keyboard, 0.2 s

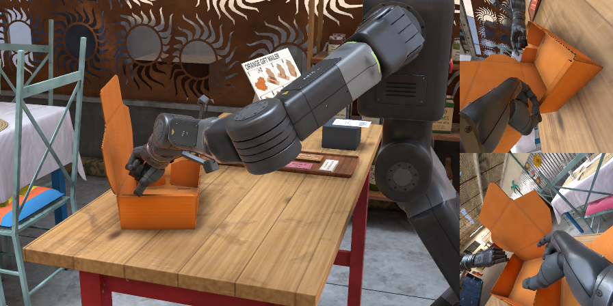R -158 474 1554, 1 12 -99, -100 0 -1, 55, tips 15 -1 125, 15 94 126, 6 44 74, -10 40 66, -21 39 60. L -205 491 1301, -55 83 -2, 4 0 -100, 0, tips 16 -41 106, 20 -50 107, 6 -45 63, -10 -43 56, -22 -42 51. Base. Camera 574, 0 29 96, 100 0 0

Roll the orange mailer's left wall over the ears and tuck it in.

R> a1 f3 x1
